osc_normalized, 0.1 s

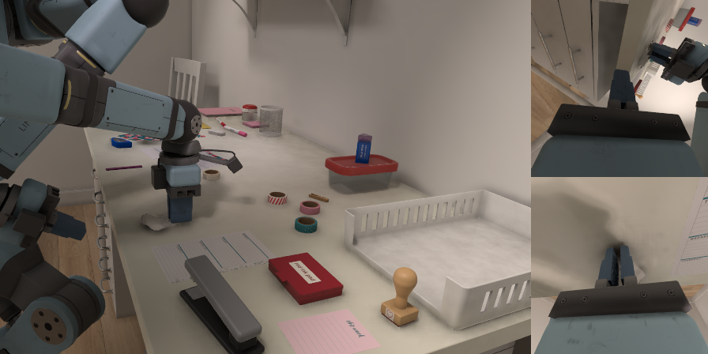R 520 158 15, -1 1 -100, 70 -71 -1, 8. L 393 35 8, 61 61 -50, 35 36 86, 0. Camera 905 -485 341, -31 90 -32, 94 34 6

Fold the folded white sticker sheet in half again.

[-0.004, -0.007, 0.044, -0.001, 0.001, 0.006, 0.55, 0.000, 0.000, 0.000, 0.000, 0.000, 0.000, 0.99]
